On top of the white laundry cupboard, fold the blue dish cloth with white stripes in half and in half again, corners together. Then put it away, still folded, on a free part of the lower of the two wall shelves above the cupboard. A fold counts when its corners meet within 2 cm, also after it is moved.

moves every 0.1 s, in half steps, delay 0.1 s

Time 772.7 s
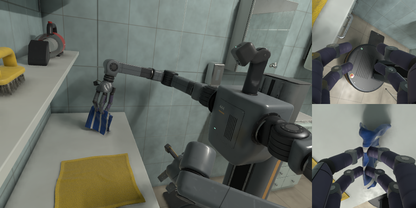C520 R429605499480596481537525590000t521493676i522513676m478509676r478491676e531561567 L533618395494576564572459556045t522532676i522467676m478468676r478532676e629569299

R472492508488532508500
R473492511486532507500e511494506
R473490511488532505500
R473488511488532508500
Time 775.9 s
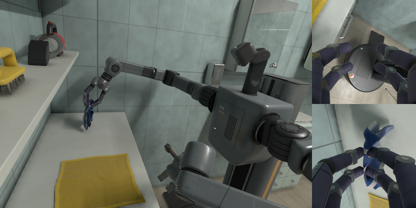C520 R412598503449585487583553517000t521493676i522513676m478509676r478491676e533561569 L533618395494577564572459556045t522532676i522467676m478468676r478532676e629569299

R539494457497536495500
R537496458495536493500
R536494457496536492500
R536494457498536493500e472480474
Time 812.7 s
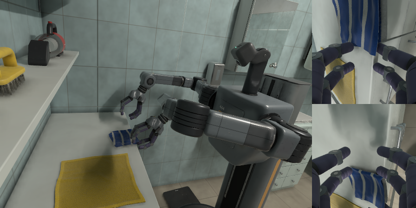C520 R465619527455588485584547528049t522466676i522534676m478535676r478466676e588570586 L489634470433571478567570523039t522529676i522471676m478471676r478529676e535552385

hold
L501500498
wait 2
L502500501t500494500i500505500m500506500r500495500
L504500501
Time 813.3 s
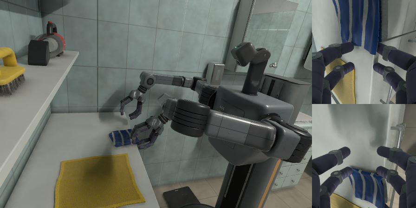C520 R465619527455588485584547528049t522466676i522534676m478535676r478466676e588570586 L489634470433571478567570523039t522529676i522471676m478471676r478529676e535552384

L504500501t500494500i500505500m500506500r500495500
L504500501t500494500i500505500m500506500r500495500
L504502501t500494500i500505500m500506500r500495500
L504502501t500494500i500505500m500506500r500495500
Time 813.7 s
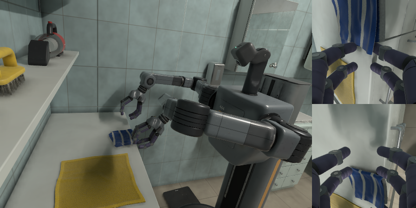C520 R465619527455588485584547528049t522466676i522534676m478535676r478466676e588570586 L490634470433571478567570523025t522521676i522477676m478478676r478523676e535552385

Lt500494500i500505500m500506500r500495500
L504500501t500494500i500505500m500506500r500495500
L504500501t500494500i500505500m500506500r500495500
L504500501t500494500i500505500m500506500r500494500
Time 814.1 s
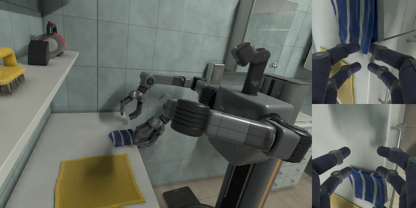C520 R465619527455588485584547528049t522466676i522534676m478535676r478466676e588570586 L491635471433571478567570523010t522512676i522484676m478486676r478516676e535552385

L504500501t500494500i500505500m500506500r500494500
L504500501t500494500i500506500m500506500r500494500
L504500501t500494500i500506500m500506500r500494500
L504502501i500507499m500506499r500494499
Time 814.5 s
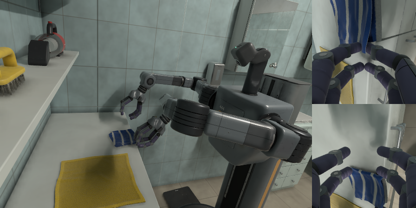C520 R465619527455588485584547528049t522466676i522534676m478535676r478466676e588570586 L492635471433571478567570523001t522507677i522487677m478493677r478510677e535552385

Lt500497498i500503498r500493499
Lt500495498i500505498m500504499r500495499
Lt500486493i500518492m500517492r500484492
Lt500477488i500531484m500530483r500472484
Lt500471483i500541476m500538475r500463476
Lr500464477
hold
L499492502i500540477
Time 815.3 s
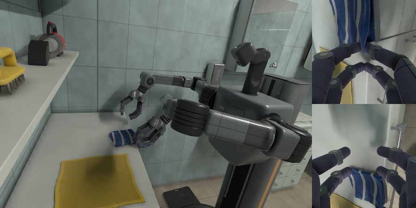C520 R465619527455588485584547528049t522466676i522534676m478535676r478466676e588570586 L492635471433571478567570523000t522506677i522487677m478495677r478507676e535552386

L489464507501500496500
L478434511501500493500
L473420511502500494500
L474418510502500494500e504484493
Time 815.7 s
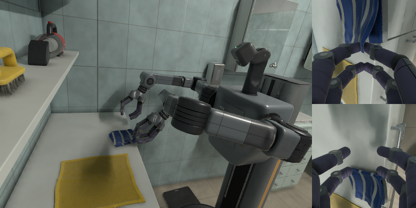C520 R465619527455588485584547528049t522466676i522534676m478535676r478466676e588570586 L490628473435573479569568523000t522506677i522487677m478495677r478507676e535549385

L476416506504500493500e504484485
L477414499508500491500
L480406486513500490500
L484402476516502490500
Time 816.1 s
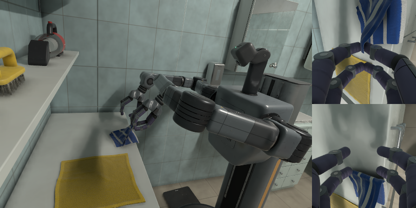C520 R465619527455588485584547528049t522466676i522534676m478535676r478466676e588570586 L485609474440577481573563525000t522506677i522487677m478495677r478507676e536545382

L486400470517504488500
L487400469517502488500
L487400469519502490500
L486400470520502488500
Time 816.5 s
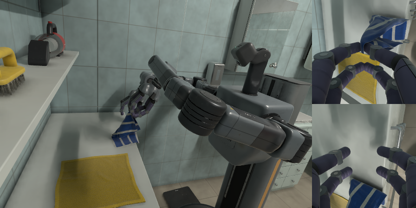C520 R465619527455588485584547528049t522466676i522534676m478535676r478466676e588570586 L482587468446584493579553532000t522506677i522487677m478495677r478507676e539540370

L487400469520502488500
L486402467520502488500
L486402467517502488500e508494481
L489408470516502490500e506496487
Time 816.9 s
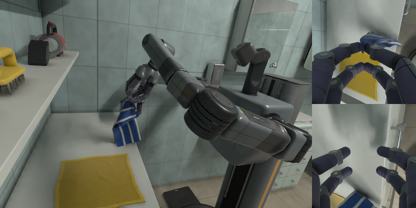C520 R465619527455588485584547528049t522466676i522534676m478535676r478466676e588570586 L479565462454589508584540537000t522506677i522487677m478495677r478507676e542538361

L493444484511502493500e504496493
L497484495
hold
hold
